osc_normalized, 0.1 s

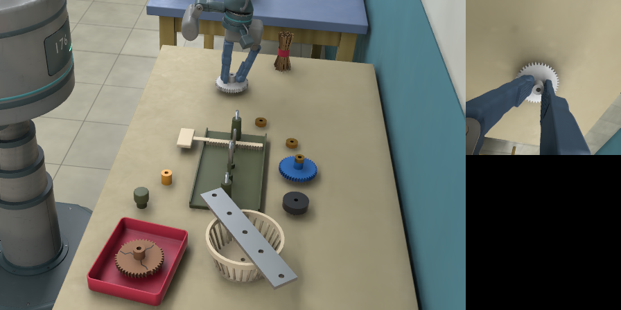R 526 113 33, -10 -2 -99, -98 -15 10, 18. Camera 656 -1173 771, -7 80 -60, 99 12 5

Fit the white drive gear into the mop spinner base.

[0.006, -0.026, 0.046, 0.000, 0.000, 0.000, 0.99]
